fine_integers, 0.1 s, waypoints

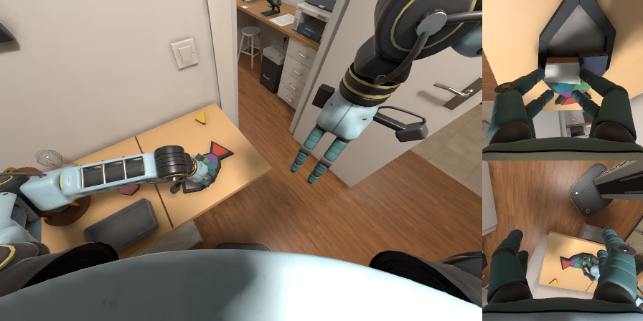R 317 -156 301, 0 0 -100, -78 63 0, 112, tips 19 -66 131, 19 66 131, -19 66 131, -19 -66 131. L 394 144 46, 38 -11 -92, 58 80 14, 47, tips 19 31 131, 19 -32 131, -19 -22 130, -19 22 130. Base. Camera 122 2 571, 52 1 -85, 3 -100 0
31696,-15562,30052,13496,-28314,28,11170,1858,-6585,13116,1857,6570,13121,-1857,6573,13120,-1857,-6570,13121,39399,14435,4555,8781,25885,205,4707,1861,3090,13103,1857,-3237,13126,-1857,-2177,12970,-1857,2215,12963,0,0,0

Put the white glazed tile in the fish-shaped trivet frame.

31688,-15540,30057,13382,-28350,-16,11170,1858,-6583,13116,1857,6567,13122,-1857,6567,13122,-1857,-6567,13122,39659,14369,4054,8917,25851,178,3212,1861,2200,12940,1857,-1743,12831,-1857,-1779,12902,-1857,1817,12894,-5,-12,-5
